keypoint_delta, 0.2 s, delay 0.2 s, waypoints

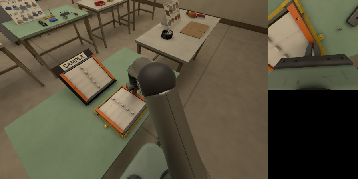R 2 662 458, 0 100 0, 88 0 48, 7. Base. Camera 712, 0 81 59, 100 0 0

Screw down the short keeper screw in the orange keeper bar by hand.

R500500500506500503493500496 B500500500
